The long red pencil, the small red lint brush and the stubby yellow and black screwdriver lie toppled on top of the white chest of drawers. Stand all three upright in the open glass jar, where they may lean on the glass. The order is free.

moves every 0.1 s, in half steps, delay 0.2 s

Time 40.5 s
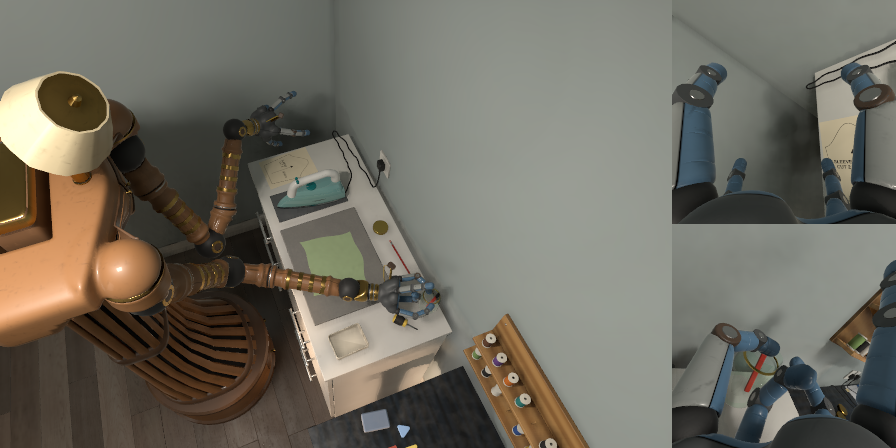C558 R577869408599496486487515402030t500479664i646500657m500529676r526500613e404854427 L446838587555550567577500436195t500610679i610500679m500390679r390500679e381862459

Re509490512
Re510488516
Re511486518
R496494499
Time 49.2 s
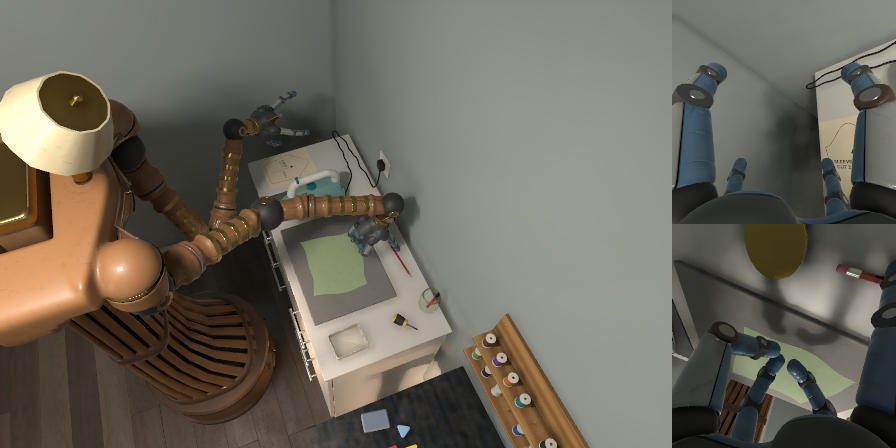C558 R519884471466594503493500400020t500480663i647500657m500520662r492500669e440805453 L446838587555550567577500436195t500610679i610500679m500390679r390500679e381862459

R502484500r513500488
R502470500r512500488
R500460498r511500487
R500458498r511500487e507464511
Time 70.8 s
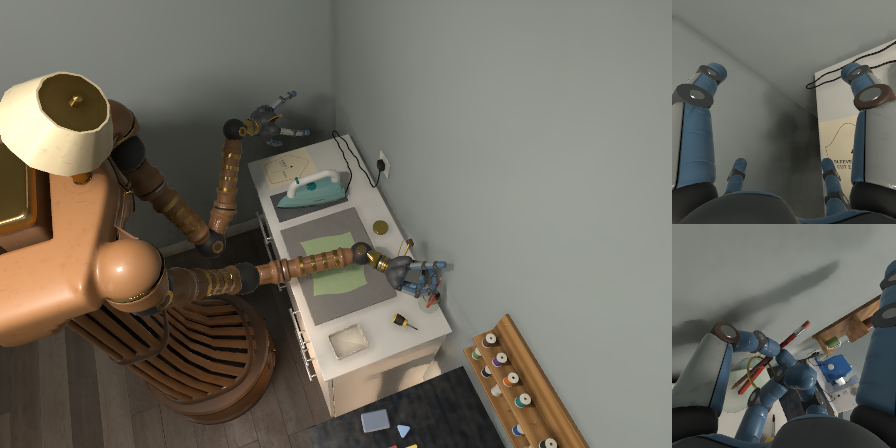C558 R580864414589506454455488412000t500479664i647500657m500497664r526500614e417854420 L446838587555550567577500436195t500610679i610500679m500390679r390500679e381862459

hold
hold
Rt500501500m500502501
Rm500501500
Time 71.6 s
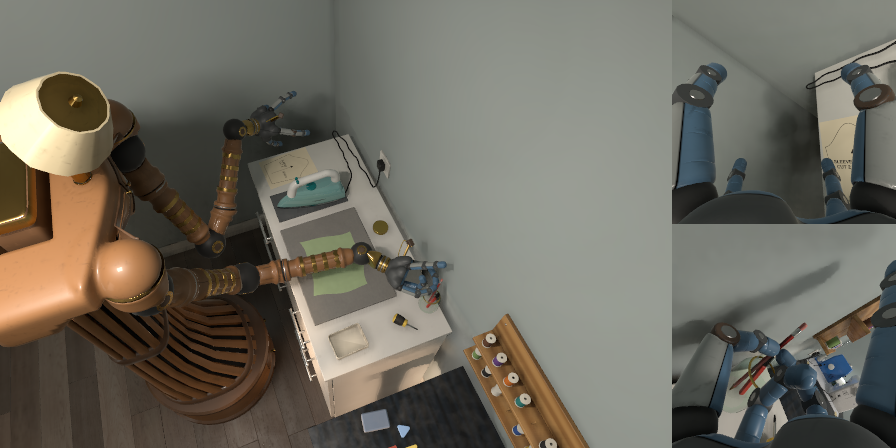C558 R581864414589506454455488412000t500478664i647500657m500497664r526500614e417854420 L446838587555550567577500436195t500610679i610500679m500390679r390500679e381862459

Rm500501500
hold
Rm500501500
hold
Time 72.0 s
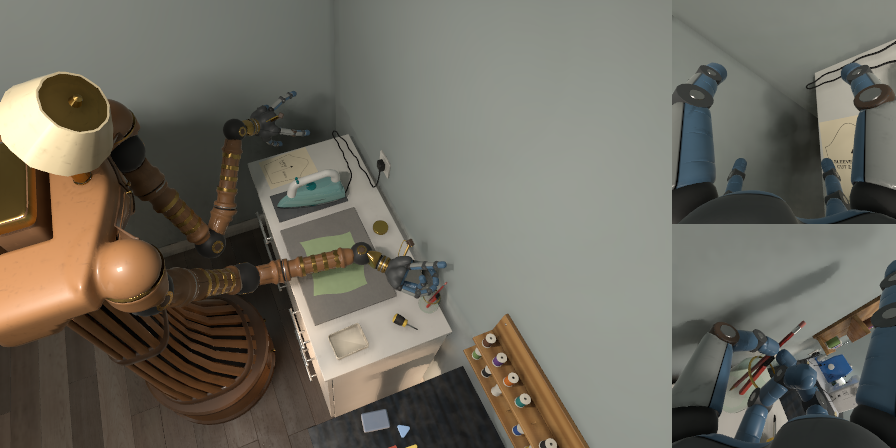C558 R581864414589506454455488412001t500478664i647500657m500499664r526500614e417854420 L446838587555550567577500436195t500610679i610500679m500390679r390500679e381862459

Rm500501500
Rm500502501
R496498499m500511505
R492496502
R487494505m500511505
R475488508503500503500m500512505
R464482513506502509500m500512505
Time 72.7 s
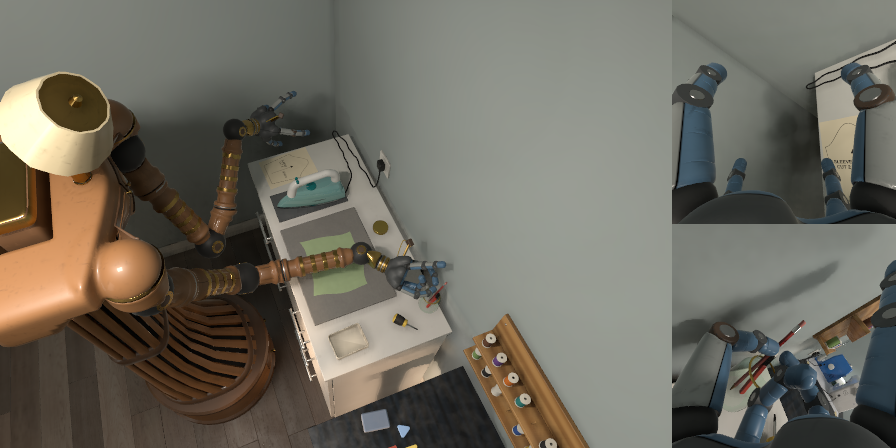C558 R580864414589506454455489411010t500478664i647500657m500508668r526500614e416855420 L446838587555550567577500436195t500610679i610500679m500390679r390500679e381862459

R453472518510502516500m500512505
R445468519516502523500m500512504
R447468517527506526500m500512504
R453472509537510526500m500512503
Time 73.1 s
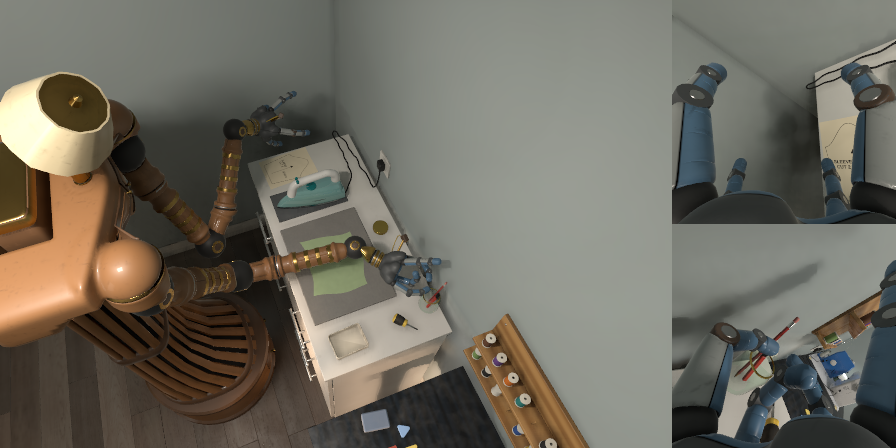C558 R571860418587517455456490411023t500478664i647500657m500521674r526500614e407854426 L446838587555550567577500436195t500610679i610500679m500390679r390500679e381862459

R465484500545514518500m500512503
R478494493551520508500m500512502
R486500485554526501500m499509502
R489502482555530497500
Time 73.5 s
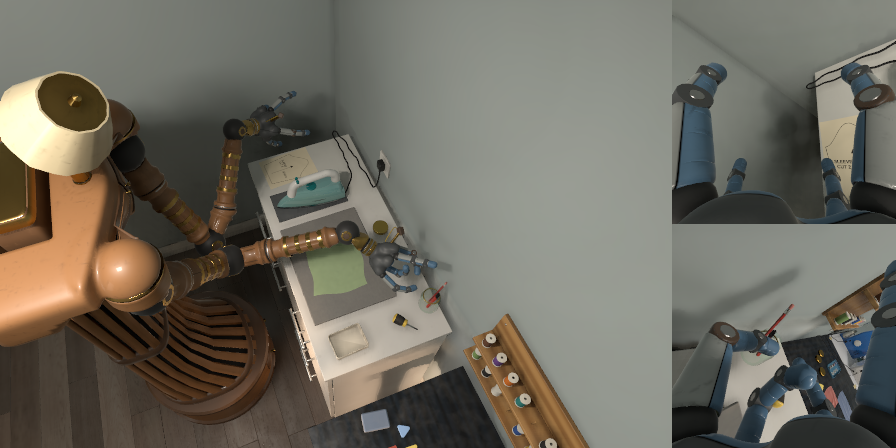C558 R562856420580542458450508414037t500478664i647500657m500535678r526500614e404846438 L446838587555550567577500436195t500610679i610500679m500390679r390500679e381862459

R491504482554534495500m500503500
R491504482553534497500
R493506481553536497500
R493506481551538498500
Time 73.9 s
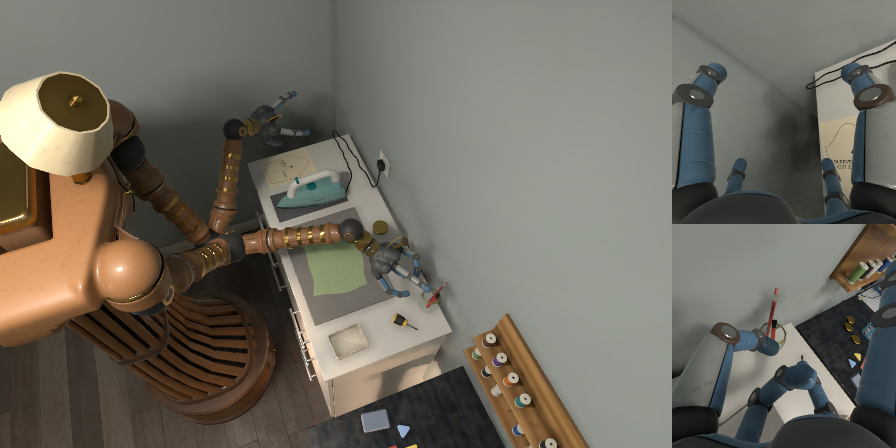C558 R560858417573555460435538434044t500477664i647500657m500541679r526500614e407840444 L446838587555550567577500436195t500610679i610500679m500390679r390500679e381862459

R491506482549540498500
R491506482547540499500
R492508483545542499500
R494508483544544502500
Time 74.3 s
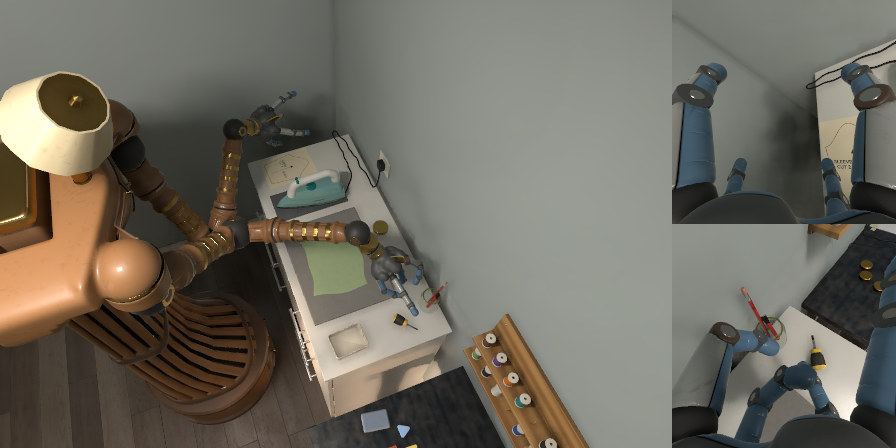C558 R559860413562570466422559479045t500478664i647500657m500542679r526500614e413827453 L446838587555550567577500436195t500610679i610500679m500390679r390500679e381862459

R493510481542546504500
R493510481540546503500
R491510482538548503500
R491510482536550506500
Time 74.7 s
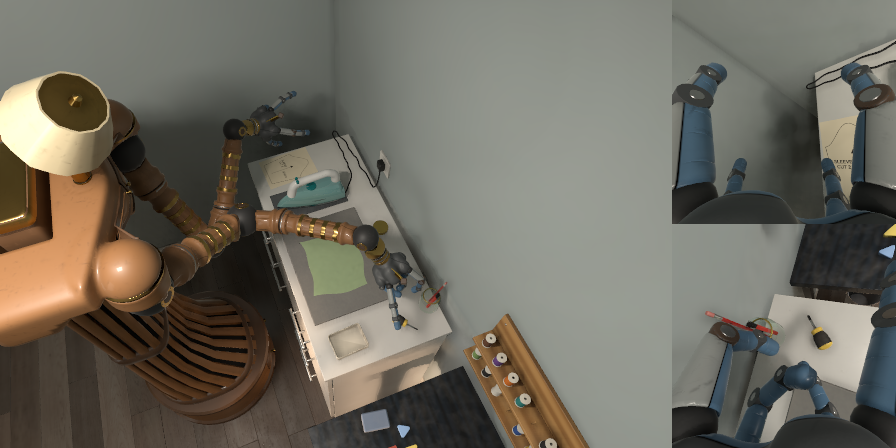C558 R557863410553580471422559520045t500477664i647500657m500542679r526500614e420818457 L446838587555550567577500436195t500610679i610500679m500390679r390500679e381862459

R493510481536552506500
R493512481534552506500
R493514481531552509500e552462485
R493514481529554509500e553464481
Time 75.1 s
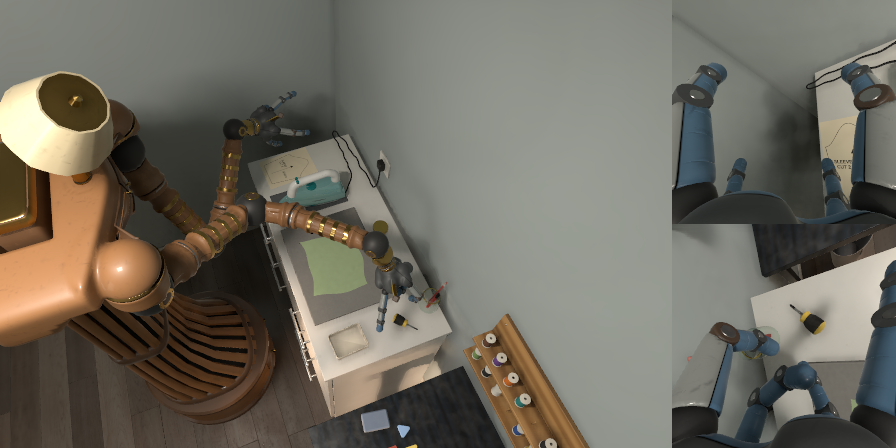C558 R555866407540589478436545563045t500478664i647500657m500542679r526500614e429806458 L446838587555550567577500436195t500610679i610500679m500390679r390500679e381862459

R493516481527556510500
R494514483525556510500
R491516482524556513500
R491516482522556513500
